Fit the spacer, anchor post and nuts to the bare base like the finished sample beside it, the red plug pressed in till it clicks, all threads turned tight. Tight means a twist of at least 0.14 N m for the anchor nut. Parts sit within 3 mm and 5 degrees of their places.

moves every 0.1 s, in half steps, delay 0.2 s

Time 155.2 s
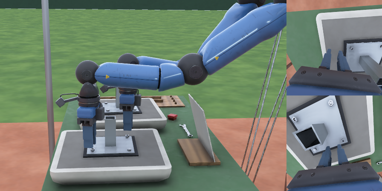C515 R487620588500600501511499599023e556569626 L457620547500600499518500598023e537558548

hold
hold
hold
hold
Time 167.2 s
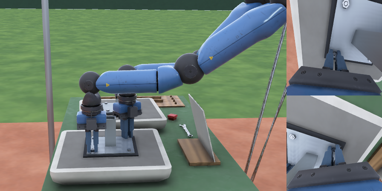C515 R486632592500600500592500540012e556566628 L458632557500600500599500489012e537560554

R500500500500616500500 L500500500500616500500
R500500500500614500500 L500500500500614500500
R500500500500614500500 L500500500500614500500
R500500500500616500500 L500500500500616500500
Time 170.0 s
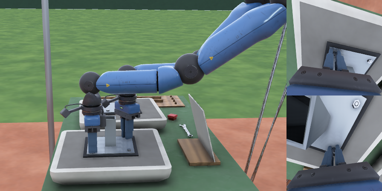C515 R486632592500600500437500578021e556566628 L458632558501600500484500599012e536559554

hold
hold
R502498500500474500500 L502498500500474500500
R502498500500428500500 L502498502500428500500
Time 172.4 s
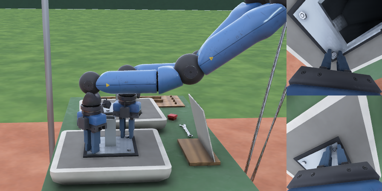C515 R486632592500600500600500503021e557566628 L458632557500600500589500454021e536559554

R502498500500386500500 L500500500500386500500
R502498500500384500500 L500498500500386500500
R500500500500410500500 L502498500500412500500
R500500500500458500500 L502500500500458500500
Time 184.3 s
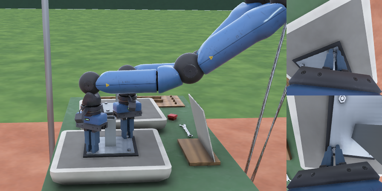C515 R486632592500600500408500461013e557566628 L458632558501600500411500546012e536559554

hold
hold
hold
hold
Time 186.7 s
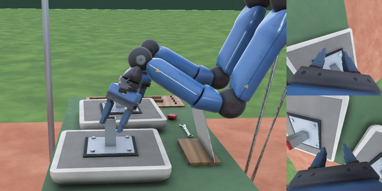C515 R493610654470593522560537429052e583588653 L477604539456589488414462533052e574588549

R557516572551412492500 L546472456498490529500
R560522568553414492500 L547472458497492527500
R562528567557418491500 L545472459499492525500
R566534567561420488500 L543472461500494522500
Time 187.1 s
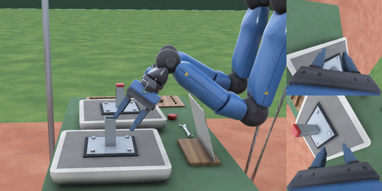C515 R505614670456584531588547498052e605594657 L488597530439577482422445529052e592593548

R571542570565422487500 L538472466500496518500
R571548570565428487500 L533474469499496515500
R562550567559440488500 L526480477500496510500
R549548562547454491500 L519484482499498506500
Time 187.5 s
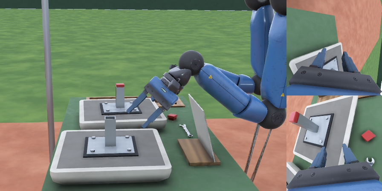C515 R520623686442572538572524565052e632593656 L496591522429567480430434526052e604594549

R532536547531472494500 L512490487499500504500
R516522529518484497500 L507494493
R507510513508494498500
R503504504
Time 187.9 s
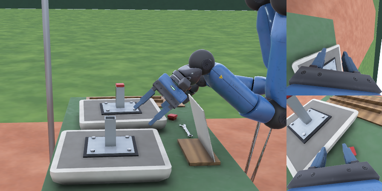C515 R527631696436565540554501584052e642590650 L500588519427565479432431526052e607594550

R500500500502500500500
hold
hold
hold
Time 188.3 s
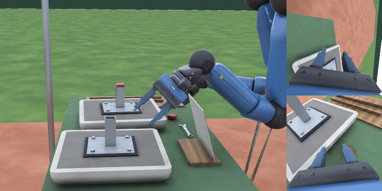C515 R528631696436564541554499584052e642590650 L500588519427565479432431526052e607594550

B496494500
B489486500
B482478500
R507500507498500502500 B481477500
B485481500
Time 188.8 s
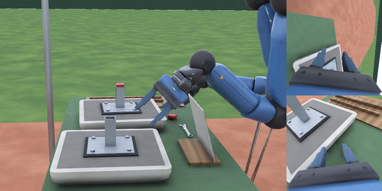C515 R530631699436564542554499584052e647590655 L502589521427565479432432525052e611594555

B492491500
L492506491
hold
hold
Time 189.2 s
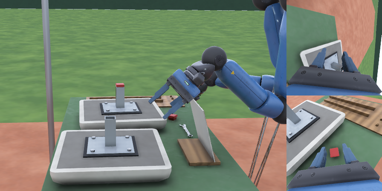C515 R539631708435564541554501584052e652590660 L511587531426564478432431526052e616594560

hold
R505500507
hold
hold
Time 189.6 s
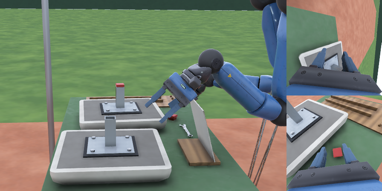C515 R536631705435564541554500584052e651590659 L508589527427565479432431525052e615594559

hold
hold
R498510498500500500508
R500522500
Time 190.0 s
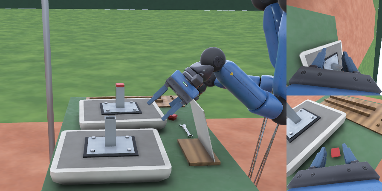C515 R537631706435564541554500584052e652590660 L509588529427565479432431526052e616594560

R500522500
R500518500
hold
R500502498
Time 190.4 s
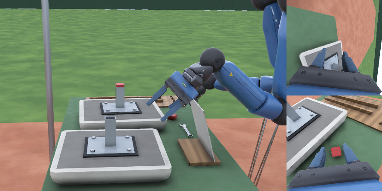C515 R536635706435564541554500584060e651590660 L509588529427565479432431526052e616594559

hold
hold
hold
hold
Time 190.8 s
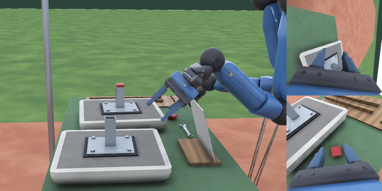C515 R536636706435564541554500584060e651590660 L509588528427565479432431525052e616594559

hold
hold
R500500502
hold
hold
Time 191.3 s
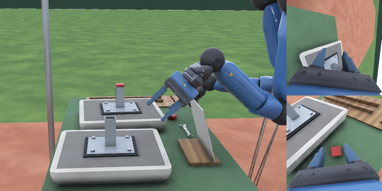C515 R536636706435564541554500584060e651590660 L509588528427565479432431526052e616594559

hold
R493510505
R486522511
R486528511500498498500
R489530508
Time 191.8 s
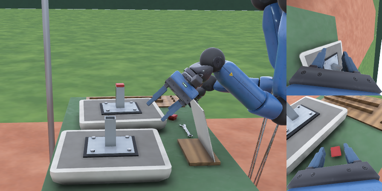C515 R535638707435564541554500584060e649591660 L509588528427565479432431526052e616594559

R496526503
R500520500
R500510500
hold
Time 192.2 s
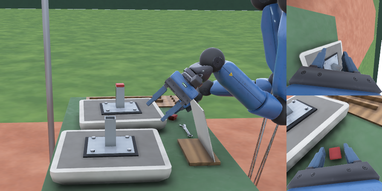C515 R534644708435565541553500585060e646591660 L509588528427565479432431526052e616594559

hold
R500500500500500500460
R500500500500500500460
R502500500500500500460
R502498500500500500460
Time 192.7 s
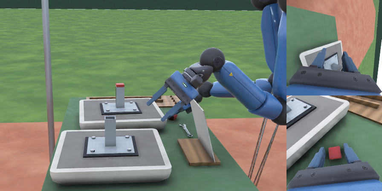C515 R534645708435565541553500585054e646591660 L509588528427565479432431526052e616594559

R500498500500500500460
hold
R500496500
R500480498
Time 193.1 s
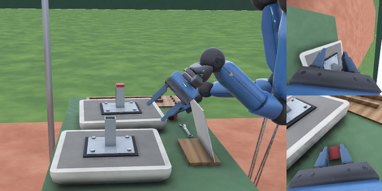C515 R534645708435565541553500585037e646591660 L509588528427565479432431526052e616594559

R499458494500498500500
R497430472500494500500
R492408447500490500500
R481408424500488500500
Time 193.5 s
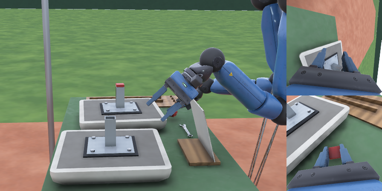C515 R533635705435565539551500586037e648591661 L509588528427565479432431526052e616594559

R472418410500486500500
R464428399500484500500
R457438392500484500500
R452446389498482500500
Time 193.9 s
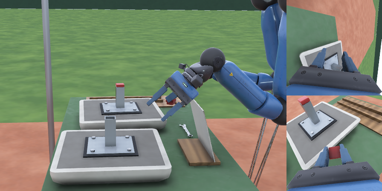C515 R528617686431565533542499591037e647591668 L509588528427565479432431526052e616594559

R449452386498482500500
R447458384500480500500
R445464384500480500500
R443468385498480500500
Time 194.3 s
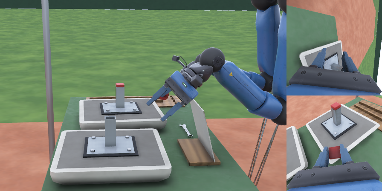C515 R517606662427564523530499595037e633594670 L509588528427565479432431526052e616594559

R441472385498480500500
R440474383500480500500
R441478385500482500500
R439480386500482500500
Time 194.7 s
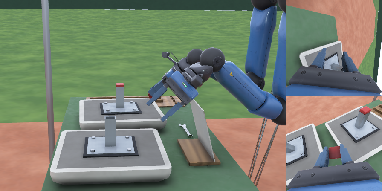C515 R505600636425564513516499599037e614594662 L509588528427565479432431526052e616594559

R437482386498482500500
R437486386498484500500
R435488388500484500500
R433490389500484500500
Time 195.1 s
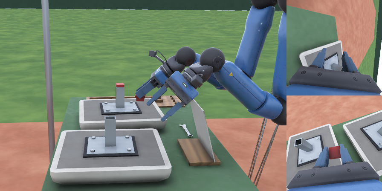C515 R491596611424564503504500600037e598589650 L509588528427565479432431526052e616594559

R433494389498486502500
R437498394498488502500
R440500404498490500500
R452504424
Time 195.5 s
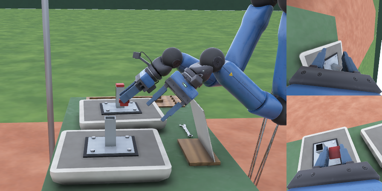C515 R477595587423564496494499600037e583578636 L509588528427565479432431526052e616594559

R467508447500496500500
R483516475
R495520493
R500514500
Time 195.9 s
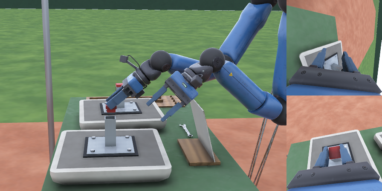C515 R469597574424564493490499600037e576570628 L509588528427565479432431525052e616594559

R500506502
hold
hold
R500504500
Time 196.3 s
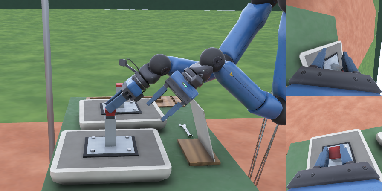C515 R469599574424564493490500600037e576570628 L509588528427565479432431526052e616594559

R500510500
R500510500
R500508500
R502508500
R502508500
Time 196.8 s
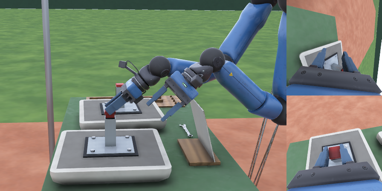C515 R469601574424564493490500600037e576570628 L509588528427565479432431526052e616594559

R500508500
R500506500
R500506500
R500508500
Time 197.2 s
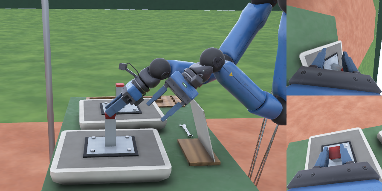C515 R469603574424564493490500600037e576570628 L509588528427565479432431526052e616594559

hold
hold
R500506502
R502512502
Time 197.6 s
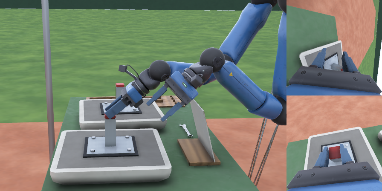C515 R469604574424564493490500600037e576570629 L509588528427565479432431526052e616594559

R502518502500500498500
R502526502
R503532504501500494500
R503536504
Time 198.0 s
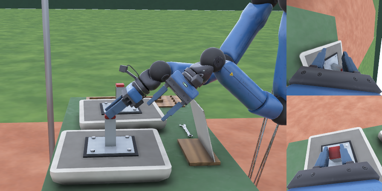C515 R469604574423563492490500600037e576570629 L509588529427565479432431526052e616594559

R505536503
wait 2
R502526502501500496500
R502518502
R502508500
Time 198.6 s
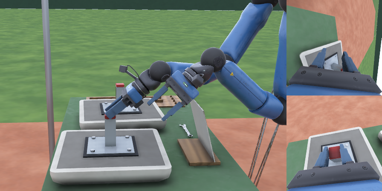C515 R469604574423564492490500600037e576570629 L509588529427565479432431526052e616594560

R500500500500500498500
R500496500
hold
R500494500
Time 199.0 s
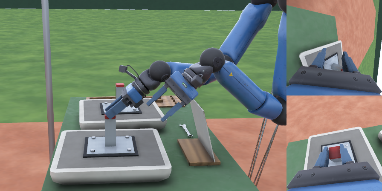C515 R469604574423564492490500600037e576571629 L509588528427565479432431525052e616595559

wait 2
R500494500500500500540
R500494500500500500540
R500494500500500498540
R500494500500500500540
R500494500500500500540
R504504501502500498540
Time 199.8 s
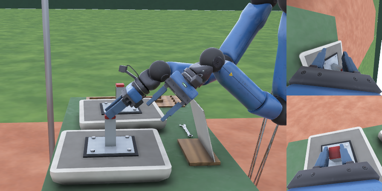C515 R469603574423564492490500600044e576570629 L509588528427565479432431526052e616594559

R502504500500500498529
R500502500
R500500502500500500500
hold
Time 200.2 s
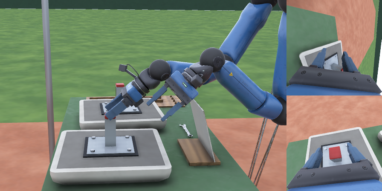C515 R469603574424564492490500600094e576570629 L509588528427565479432431526052e616594559

R506492501
R516478501
R529460502
R542446504
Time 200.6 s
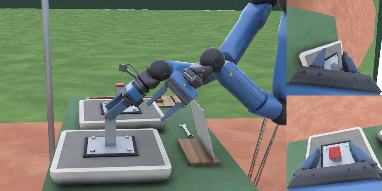C515 R470602574424564492490500600094e577571629 L509588528427565479432431526052e616594559

R552438504
R558438505
R552448504
R536466505
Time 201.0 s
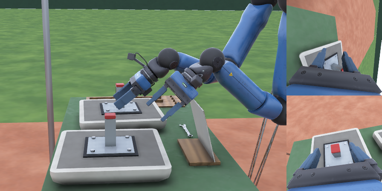C515 R480590575424564492490500599094e583576631 L509588528427565479432431526052e616594559

R519482502
hold
R500500500
hold
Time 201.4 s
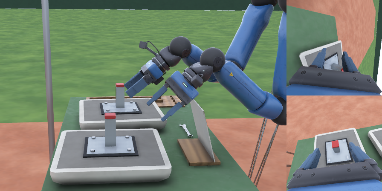C515 R487583576424564492490500599094e585577631 L509588528427565479432431526052e616594559

hold
hold
hold
hold
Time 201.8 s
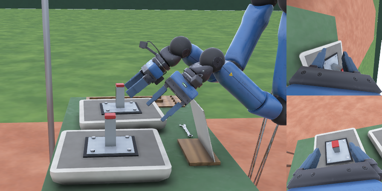C515 R486584576424564492490500600094e585577631 L509588528427565479432431526052e616594559

hold
hold
hold
hold
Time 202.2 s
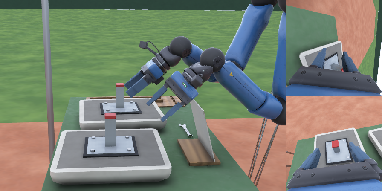C515 R486584576424564492490500600094e585577631 L509588528427565479432431526052e616594559

hold
hold
hold
hold
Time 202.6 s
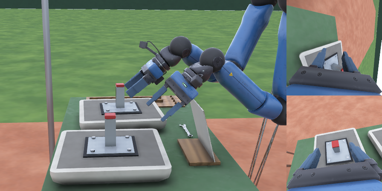C515 R486584576424564492490500600094e585577631 L509588528427565479432431526052e616594559

done
